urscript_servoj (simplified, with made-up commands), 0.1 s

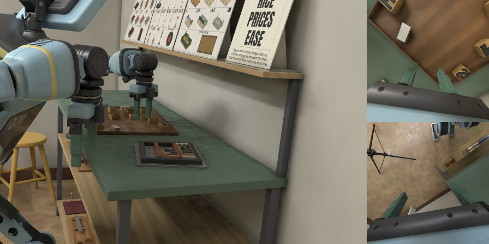R joints 141 71 -91 131 -75 98 -119, 380 -305 118, 0 0 -100, 0 100 0, 110. L joints 115 77 -73 122 93 -99 8, 419 377 71, 1 0 -100, 60 80 1, 50. Torso joints 318. Base. Camera 625 -1198 410, -3 98 -22, 100 5 8
right: servoj([2.4648, 1.2371, -1.5890, 2.2878, -1.3028, 1.7133, -2.0725])
right: rq_move(0)
left: servoj([2.0134, 1.3412, -1.2658, 2.1303, 1.6307, -1.7339, 0.1483])
left: rq_move(140)
set_torso([0.318])
set_base([0.000, 0.000, 0.0000])

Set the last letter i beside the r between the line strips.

right: servoj([2.4651, 1.2368, -1.5891, 2.2881, -1.3030, 1.7141, -2.0719])
left: servoj([1.9803, 1.5185, -1.2435, 2.1258, 1.6407, -1.7106, 0.1095])
set_base([0.000, 0.000, -0.0001])
